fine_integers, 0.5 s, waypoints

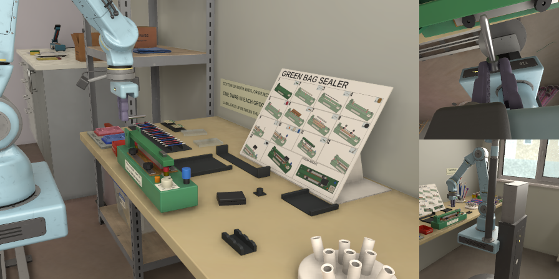R 360 48 181, -1 -1 -100, -1 -100 1, 13. Base. Camera 79 -977 417, 44 85 -28, 89 -46 0
35990,4829,18056,31294,-126,-112,1302,0,0,0

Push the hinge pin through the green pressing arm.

34100,16139,14376,31297,-259,-108,43,0,4,1
